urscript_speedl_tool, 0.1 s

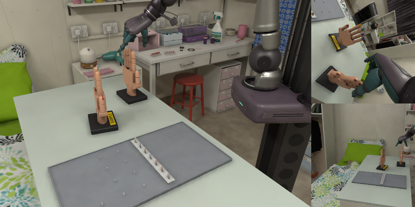R -94 272 1022, -27 89 37, -81 1 -59, 70, tips 16 -11 123, 15 103 125, 6 44 74, -10 40 66, -21 39 59. Base. Camera 528, 0 46 89, 100 0 0

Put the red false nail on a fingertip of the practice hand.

speedl(in_tool([0.000, 0.000, 0.000, 0.00, 0.00, 0.00]), a=5)
rq_move(65)
set_thumb([0.000, 0.000, 0.000])
set_index([0.000, 0.000, 0.000])
set_middle([0.000, 0.000, 0.000])
set_ring([0.000, 0.000, 0.000])
set_little([0.000, 0.000, 0.000])
set_base([0.000, 0.000, 0.00])
